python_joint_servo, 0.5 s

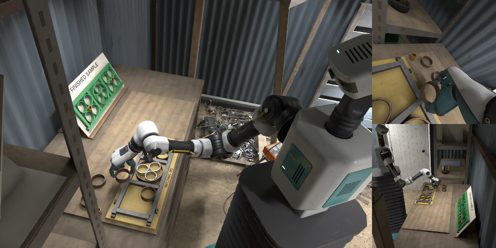R joints 14 25 101 22 -76 6, 510 -362 87, 2 -1 -100, 100 -2 2, 35, tips 15 13 124, 15 82 126, 6 44 63, -10 42 57, -22 41 52. Torso joints 442. Base. Camera 550 323 959, -29 -69 -66, -94 32 9
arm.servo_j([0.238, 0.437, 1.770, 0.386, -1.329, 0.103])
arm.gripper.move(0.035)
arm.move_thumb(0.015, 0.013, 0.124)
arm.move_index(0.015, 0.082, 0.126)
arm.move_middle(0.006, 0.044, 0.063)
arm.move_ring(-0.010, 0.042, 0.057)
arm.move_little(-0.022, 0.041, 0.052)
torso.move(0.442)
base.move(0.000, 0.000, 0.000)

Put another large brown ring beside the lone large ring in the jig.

arm.servo_j([0.171, 0.405, 1.898, 0.520, -1.384, -0.102])
arm.gripper.move(0.020)
arm.move_thumb(0.016, 0.031, 0.122)
arm.move_index(0.016, 0.065, 0.124)
arm.move_middle(0.006, 0.045, 0.063)
arm.move_ring(-0.010, 0.042, 0.056)
arm.move_little(-0.021, 0.041, 0.052)
